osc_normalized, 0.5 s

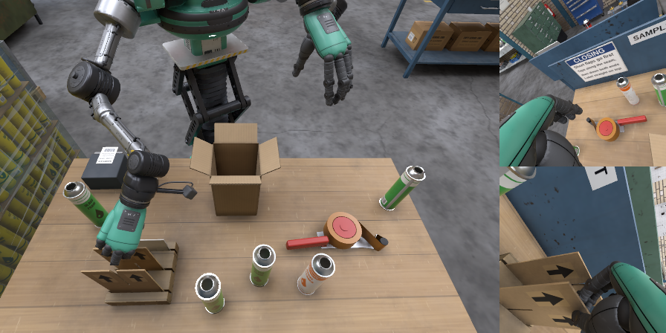R 558 -511 210, -22 -46 -86, 86 -50 5, 0, tips 15 39 124, 23 52 126, 6 53 125, -10 40 63, -21 39 57. L 553 -7 471, 0 0 -100, -100 0 0, 96, tips 15 12 123, 21 -106 124, 4 -106 125, -13 -107 122, -28 -104 102. Base. Camera 876 -387 784, -51 35 -78, 53 84 3

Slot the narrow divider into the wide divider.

[0.003, 0.000, 0.286, 0.000, 0.000, 0.000, 1.00, 0.000, 0.000, 0.000, 0.000, 0.000, 0.000, 0.000, 0.000, 0.000, 0.001, -0.001, -0.028, 0.000, 0.005, -0.024, 0.000, 0.000, 0.000, 0.000, 0.000, 0.000, -1.00, 0.000, 0.000, 0.000, 0.000, 0.000, 0.000, 0.000, 0.000, 0.000, 0.000, 0.000, 0.000, 0.000, 0.000, 0.000, 0.000, 0.000, 0.000]
